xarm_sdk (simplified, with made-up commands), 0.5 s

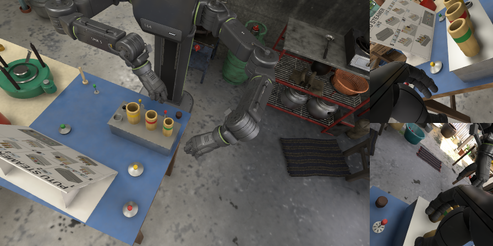R 466 114 181, 0 -1 -100, 29 96 0, 35, tips 13 16 105, 20 65 106, 5 63 105, -9 33 55, -18 33 50. L 605 320 152, 0 0 -100, -42 91 0, 32, tips 13 -17 105, 20 -62 105, 5 -62 105, -8 -34 56, -18 -33 50. Base. Camera 929 285 805, -53 -5 -84, -30 94 14
right.set_servo_cartesian([465.9, 114.3, 180.9, -179.7, 0.2, 163.2])
right.set_gripper_position(368)
right.move_thumb(13.0, 16.2, 104.5)
right.move_index(19.9, 64.5, 105.5)
right.move_middle(5.4, 62.9, 105.0)
right.move_ring(-8.6, 33.5, 55.0)
right.move_little(-17.9, 32.7, 50.0)
left.set_servo_cartesian([604.8, 320.3, 152.1, 179.8, 0.1, -155.4])
left.set_gripper_position(342)
left.move_thumb(12.7, -16.8, 104.6)
left.move_index(20.1, -61.9, 105.1)
left.move_middle(5.3, -61.7, 104.7)
left.move_ring(-8.3, -34.0, 55.6)
left.move_little(-17.7, -33.2, 49.9)
base.move(0.0, 0.0, 0.0)

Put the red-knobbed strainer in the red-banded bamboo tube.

right.set_servo_cartesian([431.7, 145.0, 115.7, -180.0, 0.2, 185.7])
right.set_gripper_position(249)
right.move_thumb(13.0, 25.0, 103.3)
right.move_index(19.8, 58.0, 104.7)
right.move_middle(5.4, 57.8, 104.2)
right.move_ring(-8.6, 34.0, 53.9)
right.move_little(-17.8, 32.7, 48.4)
left.set_servo_cartesian([604.9, 320.0, 152.2, 179.8, 0.1, -155.3])
left.set_gripper_position(339)
left.move_thumb(12.8, -16.9, 104.6)
left.move_index(20.1, -62.2, 105.1)
left.move_middle(5.4, -61.6, 104.7)
left.move_ring(-8.4, -33.7, 55.6)
left.move_little(-17.9, -33.2, 49.6)
base.move(-0.2, -0.2, 0.0)
